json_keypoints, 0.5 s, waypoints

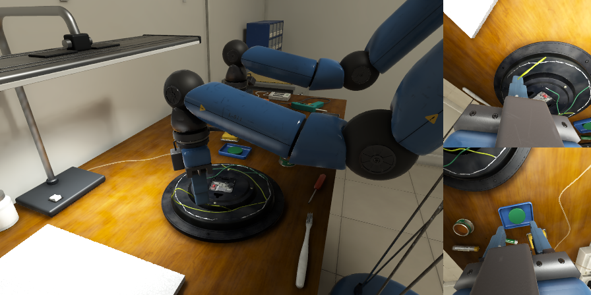R 611 -135 89, 0 0 -100, 100 -1 0, 53. L 552 200 73, -13 5 -99, 61 -79 -12, 0. Camera 319 601 428, 37 -81 -46, -91 -41 -2
{"right": {"points": [610.7, -135.4, 208.5, 573.9, -135.0, 88.5, 647.4, -135.7, 88.5]}, "left": {"points": [567.8, 193.0, 192.2, 558.3, 191.7, 72.2, 546.2, 207.4, 74.6]}}

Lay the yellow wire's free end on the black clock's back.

{"right": {"points": [611.0, -135.5, 208.3, 574.2, -135.1, 88.4, 647.7, -135.8, 88.3]}, "left": {"points": [577.1, 147.9, 190.2, 567.1, 152.0, 70.3, 547.7, 155.8, 73.7]}}
